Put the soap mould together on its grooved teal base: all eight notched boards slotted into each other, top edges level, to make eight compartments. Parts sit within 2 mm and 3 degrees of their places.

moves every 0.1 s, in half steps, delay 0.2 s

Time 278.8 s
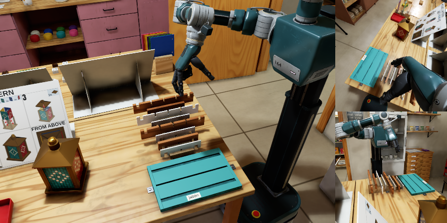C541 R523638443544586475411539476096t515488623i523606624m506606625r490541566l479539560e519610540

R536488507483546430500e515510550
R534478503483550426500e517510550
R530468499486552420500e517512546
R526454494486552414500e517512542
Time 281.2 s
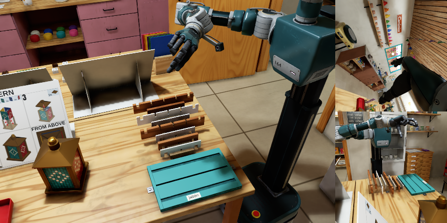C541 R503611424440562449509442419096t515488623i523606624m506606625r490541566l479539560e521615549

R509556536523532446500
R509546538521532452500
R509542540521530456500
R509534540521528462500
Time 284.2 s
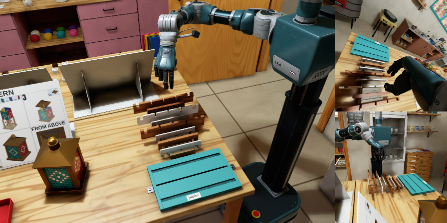C541 R500656473500600500488500401026t515525625i524565625m506566625r490541566l478539560e533623572

R483546546502464500500t500507498i499495499m500496498r500500498l500501498
R485552542500468502500t500501500i499500500m500499500r500499500l500500499e506508506
R489552532500474502500i500501500
R494546518502484500500t500498501m500501501r500500501
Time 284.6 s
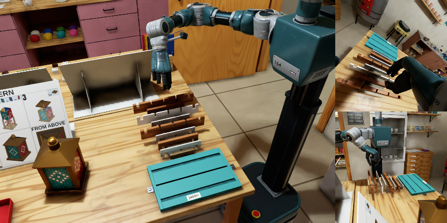C541 R495666484500600500516500401016t515531624i524561625m506563625r490541566l478539560e535626574

R500536508502492500500
R502522502
R504510500
hold
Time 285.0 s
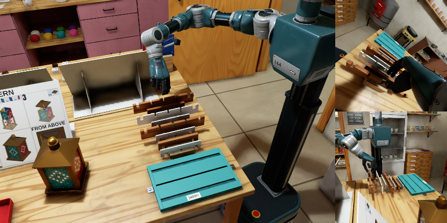C541 R493676489500600500529500404017t515531625i524562625m506562625r490540566l478539559e535628574

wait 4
R504498498
hold
R504498498
hold
hold
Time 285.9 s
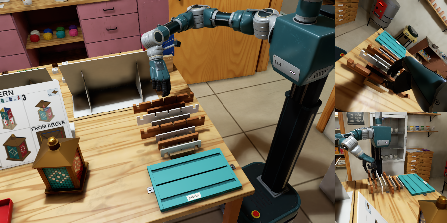C541 R494677489500600500529500404016t515531625i524562625m506562625r490540566l478539559e535628574

R502510500
R500524502500500498500
R498534502
R500536500502498498500
R502532500
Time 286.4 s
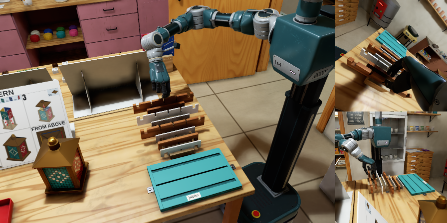C541 R493681489501600500529500404016t515531625i524562625m506562625r490540566l478539559e535629574

R502524500500500500500t500504500i500498500m500497500
R502514500t500506500i500495500m500495500
Rt500506500m500495500
Rt500506500i500495500m500494500
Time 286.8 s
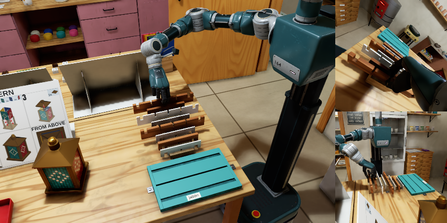C541 R493687490502600501530500404013t515533625i524561625m506561626r490540566l478539559e535632573

R504500498t500505499i500499500m500498499
Rt501512496i499496498m500495497r500500498l501501499
R502500500t502519492i498493496m500492495r500500497l501501497
R502496500t502519492i498491496m499491495r500500497
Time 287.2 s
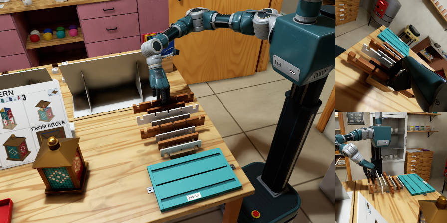C541 R493687489501600500529500404008t515535625i524558626m506558626r490540566l478539559e535632573

R504490500t502519493i498490497m499490496r500500497l501500498
R504478500m499490496r500500497l500500498
R504464498r500500497l500500498
R506442488i499491497r500500497l500500498
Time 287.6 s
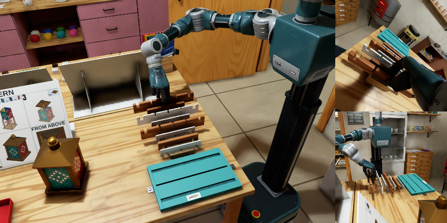C541 R493686490501600501529500404006t515537624i523558625m506558625r490540562l479540556e535632573

R510432474
R519456440502500500500r500501497l500501498e477488470
R526490410
R530510395502500502500
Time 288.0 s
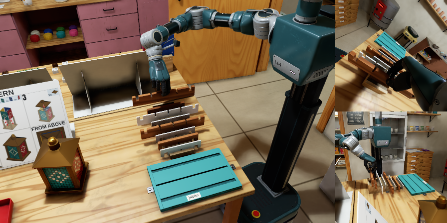C541 R494675486501600500529500404006t515536624i524558625m506557625r490540559l479540554e534629573

R532516395504500502500r499501499l500501498
R532516397
R530516399502500502500e469508423
R530516399502500504500r500501499e473506421
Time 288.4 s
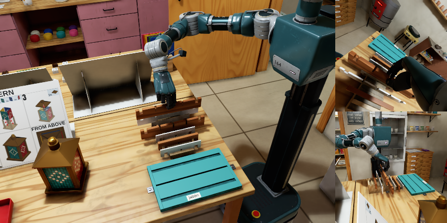C541 R500677464501600503529503404006t515536624i524558625m506557625r490541557l478541551e526631560

R530514397502500504500e478508418
R532516397502500502500e482510412
R532516397504500502500e486506406
R530516397502500504500e492506404
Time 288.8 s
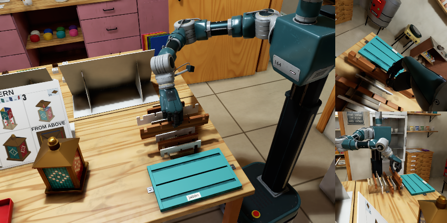C541 R506681442499600506529506405006t515536624i524558625m506557625r490542556l478542551e520633542

R530516397502500504500e498506402
R530518399502500504500e504506400
R530518399502500502500e512506400
R530516397502500502500e520506396
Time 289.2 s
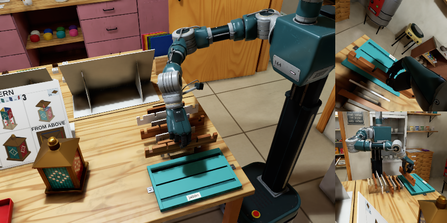C541 R511685419497600508529509405006t515536624i524558625m506557625r490542556l478542551e518634521

R530516399502502504500e526504394
R528518405502502504500e532502401
R526516418502500504500
R519516442502500504500
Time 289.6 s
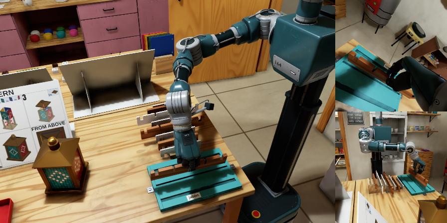C541 R517689397495599511528512405006t515536624i524558625m506557625r490542556l478542551e522635498

R513518464502500502500
R506514484
R502510494500500502500
R502506500
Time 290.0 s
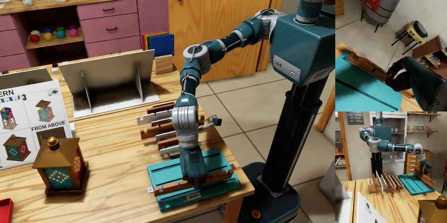C541 R520693386494599513528514405006t515536624i524558625m506558625r490542556l478542551e528635483

R502504500
R502502500
hold
R502500502
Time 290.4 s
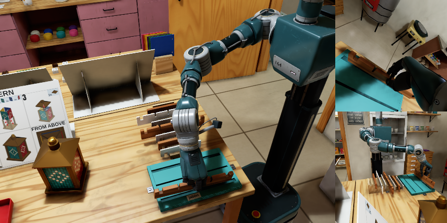C541 R520695385493599513528514405006t515536624i524558625m506557625r490542556l478542551e529636482

hold
hold
hold
hold
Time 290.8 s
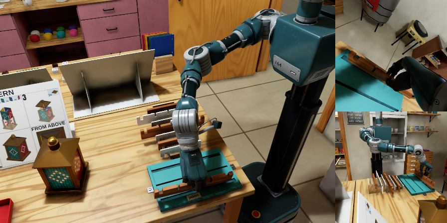C541 R520695386493599513528514405006t515536624i524558625m506557625r490542556l478542551e529636482

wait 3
R508506504502498500500
R512512506502496500500
R514514504
R512510502
R514506500
R516502500
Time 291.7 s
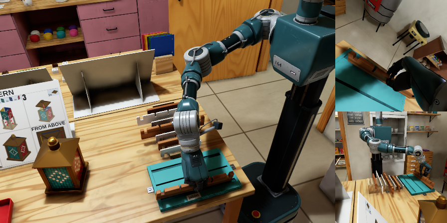C541 R521697386493599513530515406006t515536624i524558625m506557625r490542556l478542551e529637482

R518500500498500500500
R516502502496500500500
R512502506490500498500
R508504512486500494500
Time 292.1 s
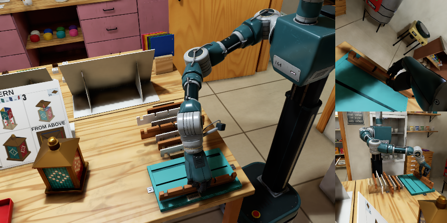C541 R524698386493599513530514406006t515536624i524558625m506558625r490542556l478542551e529638483

R502504514484500492500
R500506512486498492500
R500506508490498492500
R500508506494500494500
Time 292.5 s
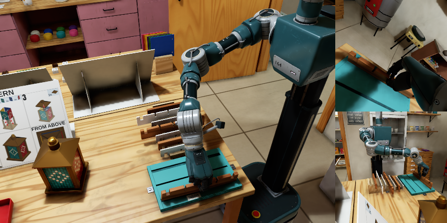C541 R525699388497600504530505405006t515536624i524558625m506558626r490542556l478542551e527642490

R500506502496500496500
R500504500
hold
hold
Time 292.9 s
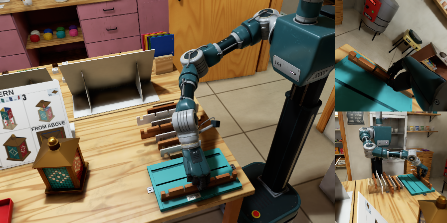C541 R525701389502600498531497405006t515536624i524558625m506558626r490542556l478542551e527646493

Rt502514495i499493497m500493496r500501500
Rt501505499i499498499m500498499r500501500
R502498500t500499500i500501500m500501500r500499500
Rt500499500i500501500r500499500
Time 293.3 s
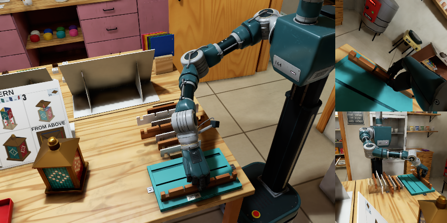C541 R525701389502600498531497405007t515536625i524558625m507558625r490543556l478542551e527646493

R502498500t500498500i500502500m500502500
R502494500t500498500i500502500m500502500
R502482500t500495500i500505500m500505500r500500501l500499501e496488500
R502470504i500504500r500498503l501497503e492482502
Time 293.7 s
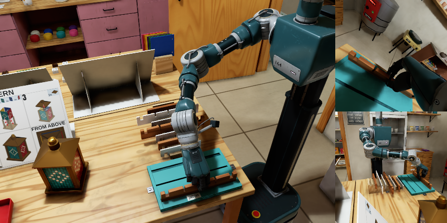C541 R525701389502600498531497405011t515534625i524560625m507560626r490542556l478542551e527646493

R498456522r500499506l500499504e484476522
R491450546l500499503
R483464576r500500503l500500505
R478482596502500498500t500504500i500497500m500496500r500500505l501499505
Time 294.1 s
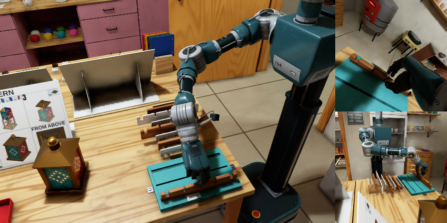C541 R524694392501600498531497405020t515529625i524564625m507564626r490540561l478540554e524642495

R476492604t500505499i500499500m500498499r500500504l501500504
R476490602502500500500t501510497i499496499m500495498r500500501l501500500e488492596
R476490602t500502500i500499500m500499500r500500501l500500501e494490596
R476490602502502500500t500505498i500497499m500497499r500500499l500500499e500490592
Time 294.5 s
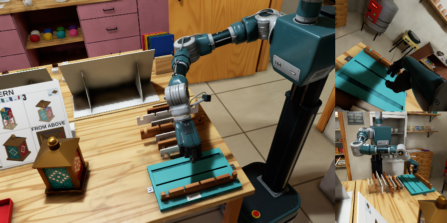C541 R518690412502600498531498405014t515533624i524563625m506562625r490541566l479539559e520641514

R476492602t501509497i499495498m499495498r500500497l500500498e506492590
R476492602502500500500t499497501i500499501m500500501r500500501l500500501e510490586
R476490602r500500502l500500501
R474490602502500500500i501502501
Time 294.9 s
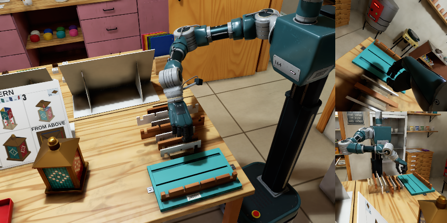C541 R513688435502600499530498405001t516542622i523558624m506557623r490540564l479539558e520638535

R474490602
R476490600502500500500m500501500
R478492592
R480494582504500500500e527482559
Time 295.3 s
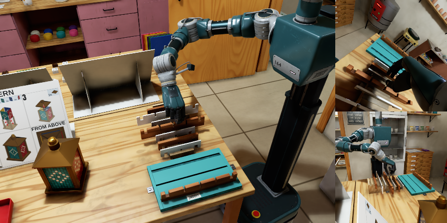C541 R507685457502600499530499405011t515534624i524560625m506560626r490540566l478539559e525636554

R485498560
R491502538
R498506520
R500506510
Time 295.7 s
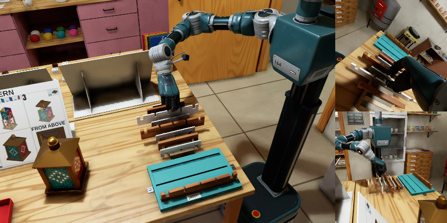C541 R503685473502600500530500405012t515533624i524560625m506560626r490540566l478539559e530633566

R502504502
hold
hold
hold
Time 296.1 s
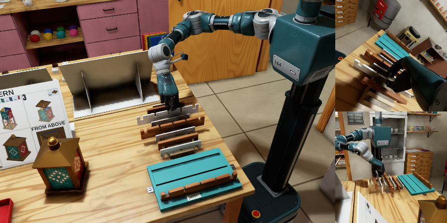C541 R502686475502600501530500405012t515533624i524560625m506560626r490540566l478539559e532633568

hold
hold
R502500496
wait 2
R504498500
hold
R504504500
R502516498500502500500
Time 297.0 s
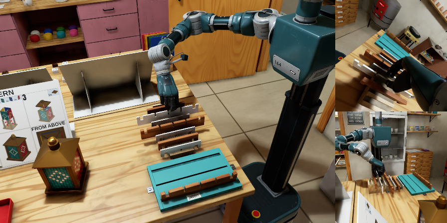C541 R502686475502600501530500405012t515533624i524560625m506560626r490540566l478539559e531633568

R502524498
R504524500
R504518500t500506500i500495500m500494500
R502510500
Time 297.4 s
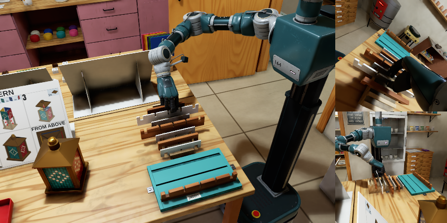C541 R502689475502600501529500404012t514533624i524560625m506560626r490540566l478539559e531634567

Rt500506500i500495500m500494500
Ri500495500
R504500498i500497500m500498499
Rt501510497i499497499m499496498r500500499
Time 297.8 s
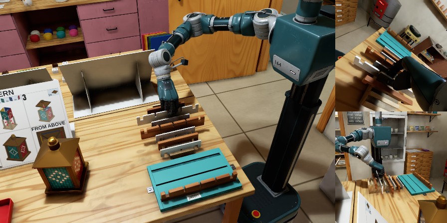C541 R502692475502600501529500404003t515538625i524556626m507555626r490540566l478539559e532635567

Rt502517494i498495497m499493496r500500497l501501498
Rt503521491i497492496m499491495
R502498500r500500497l501501497
R502492500i498490496m499489495r500500497
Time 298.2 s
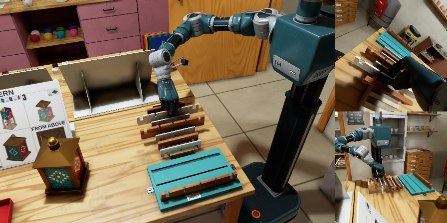C541 R502692475502600501529500404001t514539625i524555626m506555626r490541565l479539559e532635567

R502482500t502519493r500500497l500500498
R504472498r500500497l500500498
R506456492
R508434480i498491497m500490495r500501497l500501498
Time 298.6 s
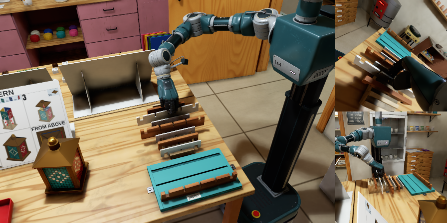C541 R502690475502600501529500404000t514540624i524554625m506555626r490541561l479540555e532635568

R513442454502500502500e479484470
R522476420r500501498l500501498e467494443
R528506397504500502500e463506425
R528518391504500502500i498491496r499501498l500501498e466512415
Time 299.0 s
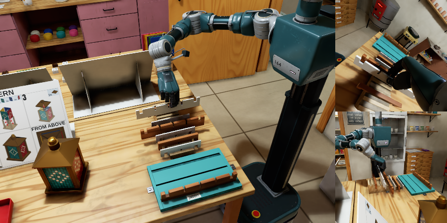C541 R503679471501600501529501404000t514540625i524554626m506554626r490541558l479541553e529632565

R528518393504500504500
R528518395504500504500
R528518395504500504500
R528518395504500504500
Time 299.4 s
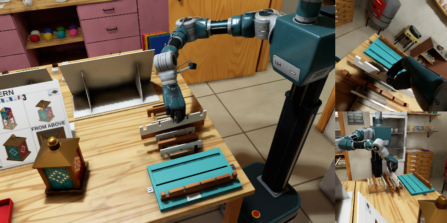C541 R508682448500600504529504404000t514539625i524554625m506554626r490542556l478542551e521634546

R528518395504500504500e492502394
R528520395504500504500
R528520397504500504500
R526520404504500504500
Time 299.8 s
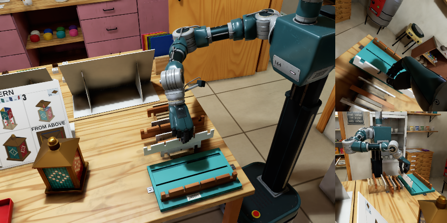C541 R514687425498600508529509405000t514539625i524554625m506554626r490542556l478542551e518635524

R519522426504500504500
R513526454502500504500
R508524478502500502500
R504516492
